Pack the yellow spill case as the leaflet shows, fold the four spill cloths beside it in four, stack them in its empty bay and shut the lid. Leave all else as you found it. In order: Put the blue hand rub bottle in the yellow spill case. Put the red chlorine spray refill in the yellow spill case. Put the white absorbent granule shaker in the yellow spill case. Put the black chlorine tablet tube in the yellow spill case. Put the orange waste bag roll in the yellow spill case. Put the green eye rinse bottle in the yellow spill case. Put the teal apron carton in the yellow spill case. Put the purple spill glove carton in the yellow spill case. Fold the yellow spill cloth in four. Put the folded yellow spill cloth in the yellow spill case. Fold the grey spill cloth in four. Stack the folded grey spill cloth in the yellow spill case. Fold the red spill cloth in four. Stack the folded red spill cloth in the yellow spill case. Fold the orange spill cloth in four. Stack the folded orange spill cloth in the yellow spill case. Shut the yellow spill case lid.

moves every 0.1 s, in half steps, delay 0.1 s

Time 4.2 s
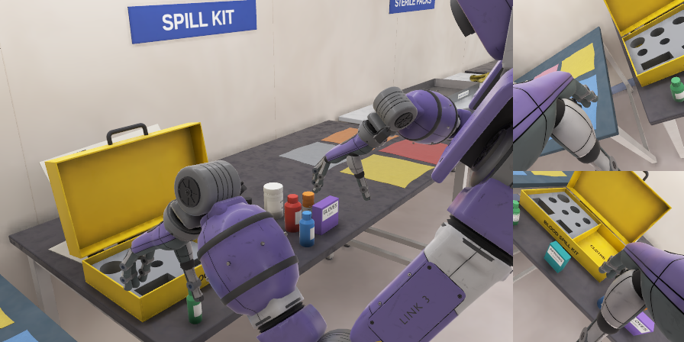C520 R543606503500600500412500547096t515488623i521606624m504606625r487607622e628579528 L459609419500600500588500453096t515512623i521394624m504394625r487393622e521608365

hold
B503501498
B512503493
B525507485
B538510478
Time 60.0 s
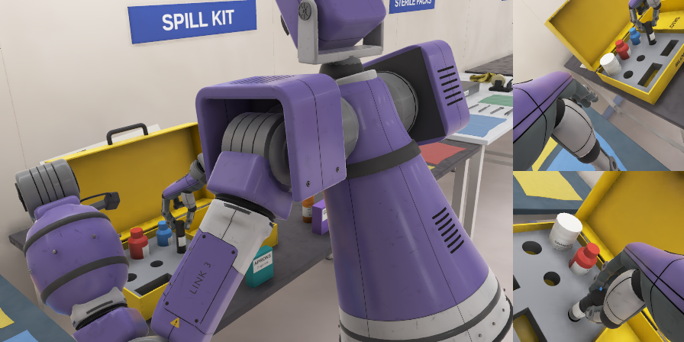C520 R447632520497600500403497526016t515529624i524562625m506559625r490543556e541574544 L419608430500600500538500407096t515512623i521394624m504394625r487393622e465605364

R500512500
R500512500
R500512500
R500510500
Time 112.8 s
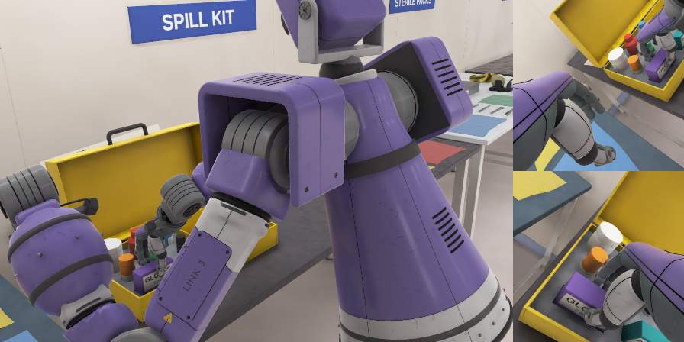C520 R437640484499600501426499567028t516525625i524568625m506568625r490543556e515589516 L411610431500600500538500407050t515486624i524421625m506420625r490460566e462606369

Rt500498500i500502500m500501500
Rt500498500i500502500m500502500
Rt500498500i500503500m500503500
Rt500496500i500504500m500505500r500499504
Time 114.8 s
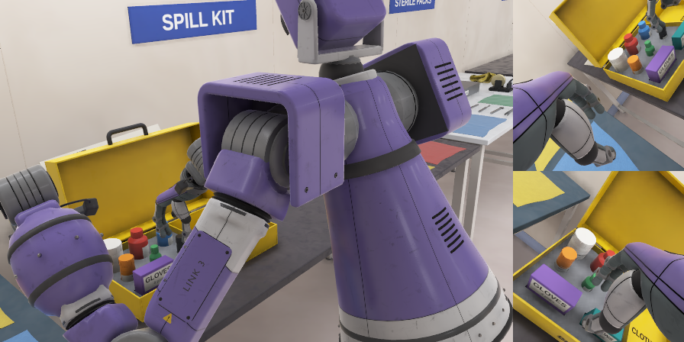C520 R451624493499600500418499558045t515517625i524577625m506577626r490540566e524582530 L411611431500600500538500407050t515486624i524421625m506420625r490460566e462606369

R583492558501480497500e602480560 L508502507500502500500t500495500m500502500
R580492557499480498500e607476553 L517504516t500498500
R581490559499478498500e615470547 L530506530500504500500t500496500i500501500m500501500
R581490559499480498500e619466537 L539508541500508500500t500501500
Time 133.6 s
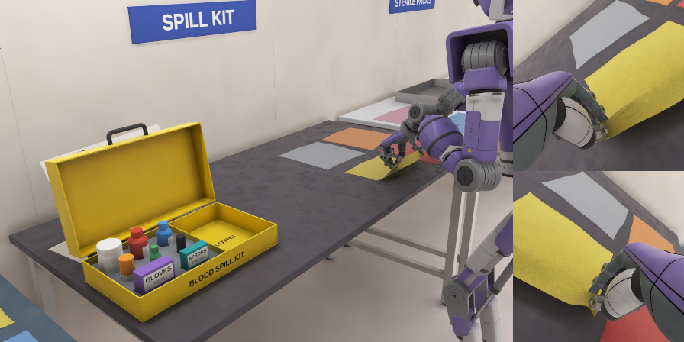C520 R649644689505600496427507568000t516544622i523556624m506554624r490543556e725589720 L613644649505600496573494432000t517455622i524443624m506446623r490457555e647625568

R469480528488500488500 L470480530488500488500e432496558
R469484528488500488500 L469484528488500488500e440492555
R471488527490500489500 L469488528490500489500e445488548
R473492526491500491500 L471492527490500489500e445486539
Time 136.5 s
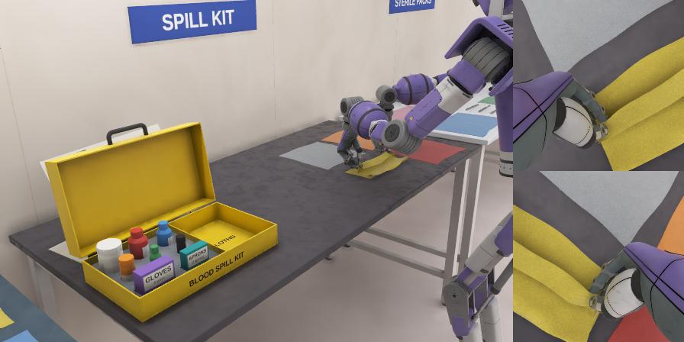C520 R625653711543581460440558555000t516544622i523556624m506554624r490543556e693585719 L589653673543581461560442445000t517455622i524443624m506446623r490457555e606607607

hold
hold
hold
hold
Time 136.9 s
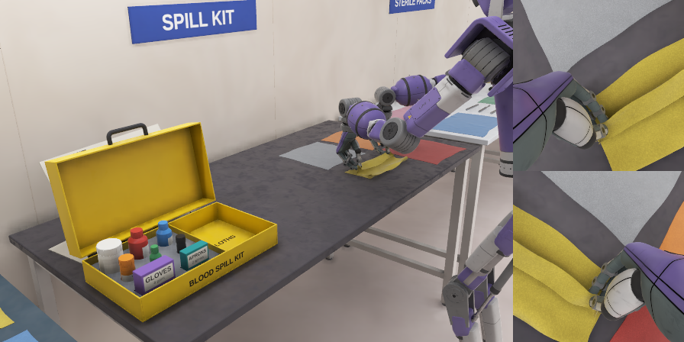C520 R624653712543581460441559555000t516544622i523556624m506554624r490543556e692585718 L588653673544581460559441445000t517455622i524443624m506446623r490457555e606606608

hold
R498500501504500503500 L500502500502500504500
R498502501505500506500 L499502503505500506500
R498502501508500507500 L499502503508500507500
R498502501509500509500 L499502503509500509500
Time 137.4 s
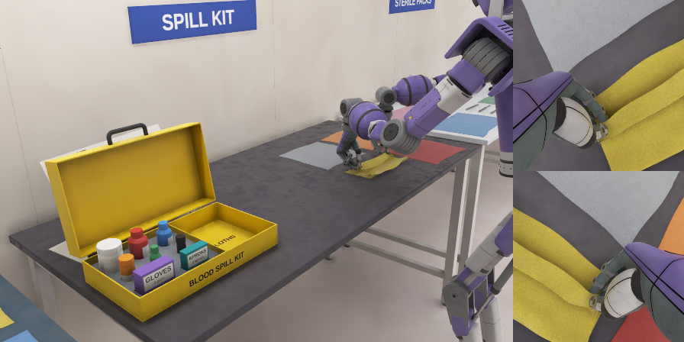C520 R624654712541583462439556556000t516544622i523556624m506554624r490543556e693585719 L588653673541583462561444444000t517455622i524443624m506446623r490457555e606607607

R498502501509500509500 L498502501509500509500
R498504501509500509500 L498504501509500509500
R498504501510500511500 L496504502510500511500
R496502502510500511500 L497504504509500509500
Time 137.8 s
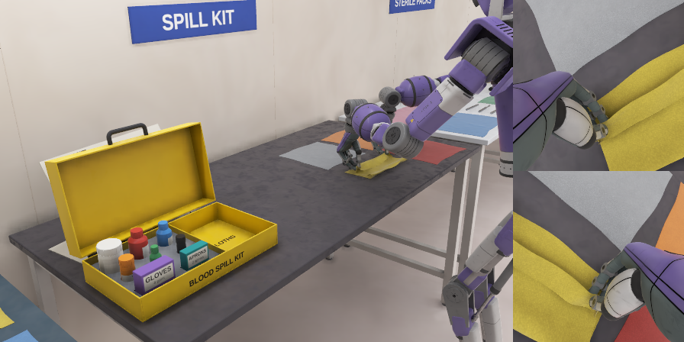C520 R623654712535588468436548560000t516544622i523556624m506554624r490543556e696586719 L587654674535588468565452440000t517455622i524443624m506446623r490457555e607609603

R496502502509500509500 L497502504509500509500
R496502502509500509500 L498502501507500510500
R498502501506500508500 L500502500506500508500
R500502500504500505500 L498502501504500505500
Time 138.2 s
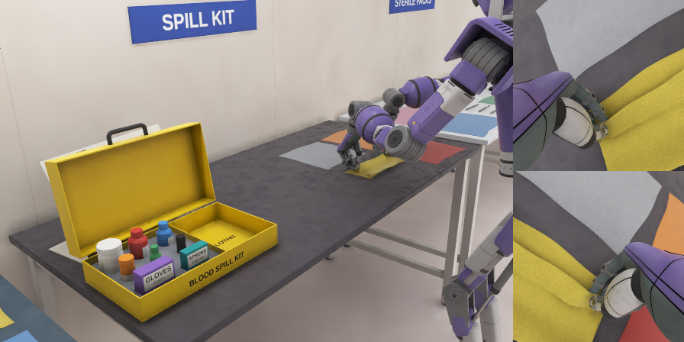C520 R622655713529592474432539562000t516544622i523556624m506554624r490543556e699587720 L587655674529592473567460438000t517455622i524443624m506446623r490457555e608610600

R496500502t501515494i498492497m500494497r500499502 L497502504t500486494i498509497m500505498r500501502
R495500504t500501500i500498500m500501500r500499505 L495500504t499500500i499502500m500498501r500503506
R494498505t499487502i500507501m500509502r500497507 L494498505t498514502i500494501m501490502r500501507
R494498505t499490502i500503501m501505502r500498507 L494498505t498511502i500498500m501493502r500502508
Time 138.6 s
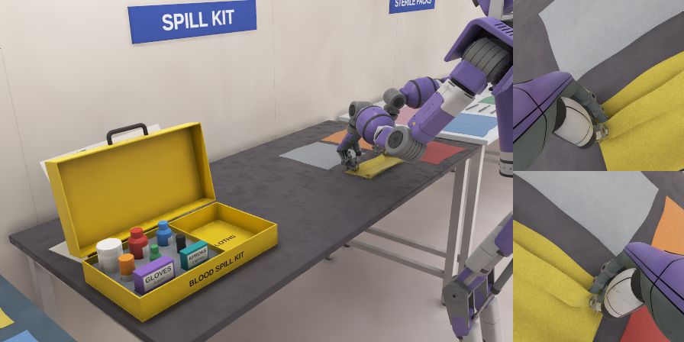C520 R622655714528593475432538563000t516543623i524557625m506556624r490542560e699587720 L586655675528593474568462437000t517457622i524442625m506445624r490459560e608611600

R494496505t499486501i500508500m501509501r500499505 L494498507t498515502i500492501m500490502r500501505
R494498505t500490501i500507500m500507500 L494496507i500493501m500493501
R494498505t500494500 L494498505t500506500i500494500m500495500
R495498504 L495498504
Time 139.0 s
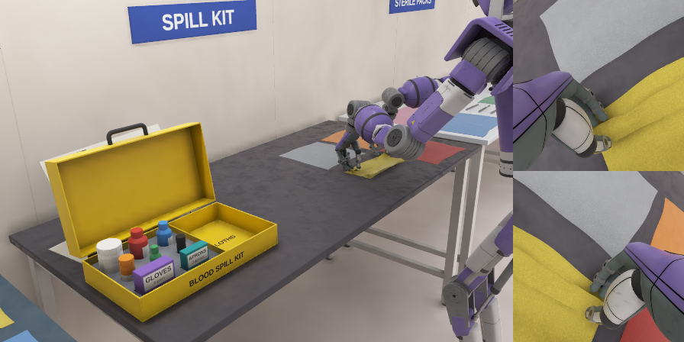C520 R620655715528593475432538563024t515528624i523566625m506566625r490540566e698587719 L585654676528593474568462437024t514472625i524434626m506433626r490460566e607610601

R497498504
L498500501
hold
hold
R502498499503500505500t500497500i500502500m500502500 L501496497504500505500t500503500i500497500m500497500
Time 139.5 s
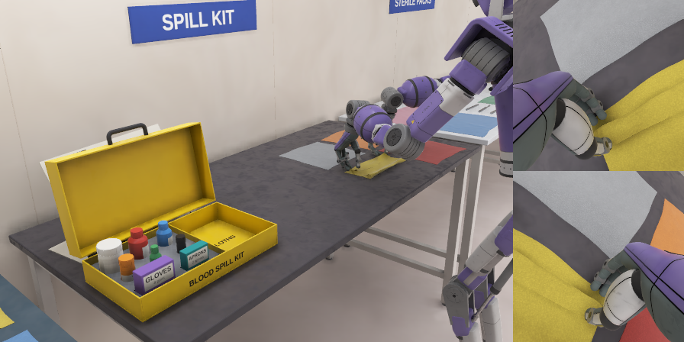C520 R620654715528593475432538563026t515527624i523568626m506568625r490540566e697586719 L584654677528593474568462437026t515474624i524432625m506433625r490460566e607610602

R503496501506500508500t500491500i500508500m500508500 L501494497506500508500t500509500i500492500m500491500
R504492500510500511500t500491500i500509500m500509500 L502492495510500511500t500509500i500492500
R504490500512500512500t500493500 L502490495513500514500
R506490499513500514500 L502488495513500514500m500498500
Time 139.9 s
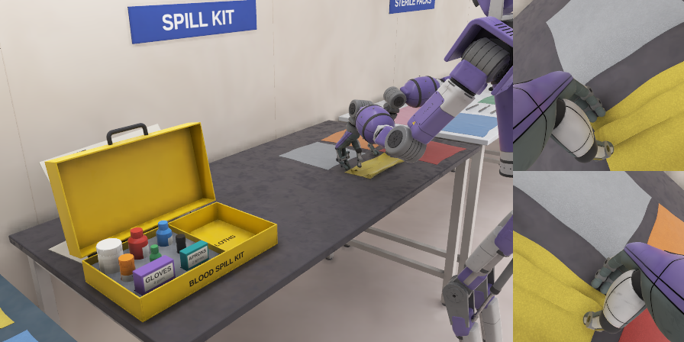C520 R620653715523595479430531564040t515520624i523575626m506574625r490540566e700587720 L584653676523595478570468436041t515481624i524425625m506425625r490460566e608611599

R506490499514500516500 L500488496513500514500i500499500
R504488500514500516500e525496506 L500490496513500514500
R504490500511500515500 L502490495514500516500
R504490500511500515500 L501490493514498516500
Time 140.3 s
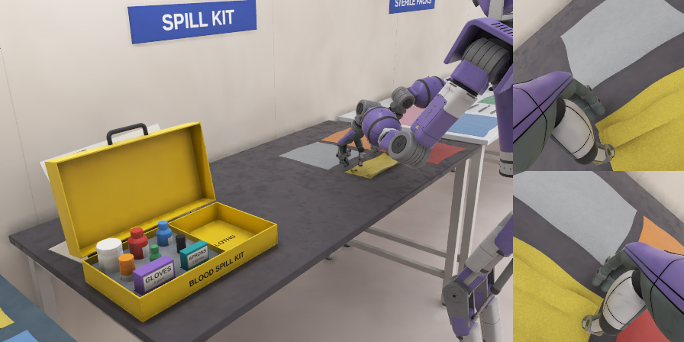C520 R621651716513599489428517567045t515517624i523577626m506577625r490540566e706587721 L584651676513598488572482433045t515483624i524423625m507423625r490460566e609613592

R506492499513500514500 L502490495513500514500
R506492499514500516500 L502492495513500514500
R506496499513500514500 L502496495513500514500
R507500497512500512500 L504500494510500513500
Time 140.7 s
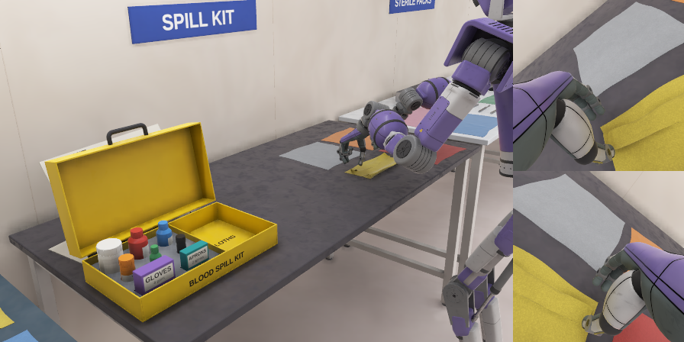C520 R621649716502600498426503568046t515517624i523577626m506577625r490540566e711587721 L584649675502600498574497432045t515483624i524423625m507423625r490460566e611615586

R508504494510500513500 L506502493510500513500
R508506494510500513500 L507506492510500513500
R510508493510500511500 L509508491512500512500
R508508494510500511500 L507508492511500510500e511504471
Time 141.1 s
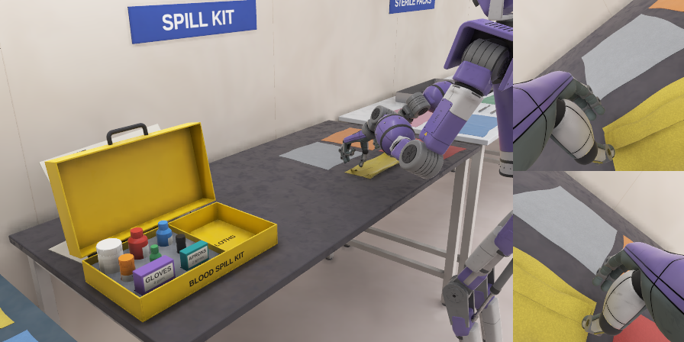C520 R623650715493600506427490567046t515517624i523577626m506577625r490540566e715590720 L584649674493600506573509433045t515483624i524423625m507423625r490460566e614617580

R510508493510500513500 L506508490510500511500
R508506494512500512500 L506508490510500513500
R508508494511500510500 L507508492512500512500
R508510494510500511500e512510492 L507508492511500510500
